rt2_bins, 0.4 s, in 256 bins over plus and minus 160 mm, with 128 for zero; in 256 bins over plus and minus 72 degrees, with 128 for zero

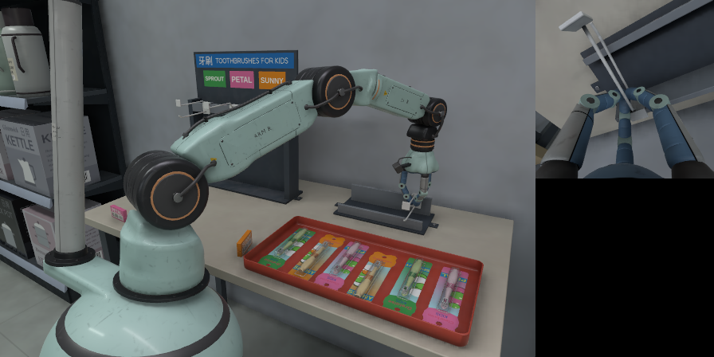R 595 -284 64, 1 1 -100, 82 57 1, 1, tips 0 -7 147, 7 5 147, -8 5 147. Base. Camera -431 -480 493, 78 53 -34, 55 -83 -3

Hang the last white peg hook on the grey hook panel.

0 128 128 131 128 128 128 255 128 131 126 124 125 125 132 126 126 128 128 128
